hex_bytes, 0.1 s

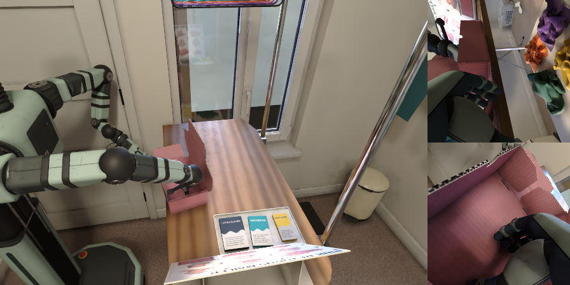R -107 784 691, 2 100 -4, -35 5 94, 56, tips 12 5 104, 18 73 105, 3 74 105, -10 75 102. L -331 796 925, 62 74 24, -54 18 82, 71, tips 12 2 105, 18 -81 105, 3 -81 105, -11 -81 102. Base. Camera 1661, 1 60 80, 100 -1 0

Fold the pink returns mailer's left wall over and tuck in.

8008047FF8008008003DE8008008008008008008008008008008008008698378868207CE7EF1F6800800800800800800800800800800800800800800800
